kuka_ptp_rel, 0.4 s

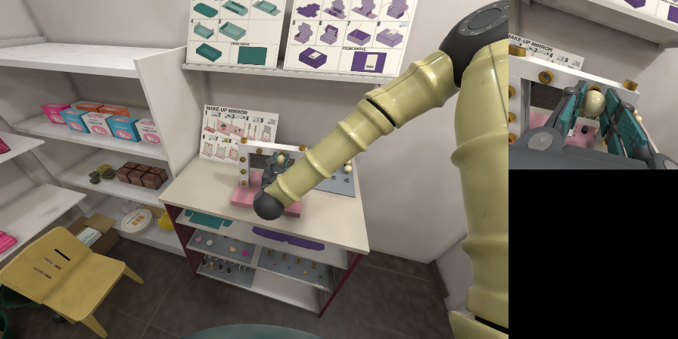R joints 125 15 40 131 24 98 142, 720 -60 247, 98 -19 -9, -19 -98 1, 32. Torso joints 677. Base. Camera 136 4 677, 78 4 -63, 5 -100 0

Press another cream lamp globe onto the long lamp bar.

PTP_REL {A1 -0.03, A2 0.30, A3 -0.27, A4 -0.76, A5 -0.42, A6 -0.87, A7 -0.33}
GRIP(0.0)
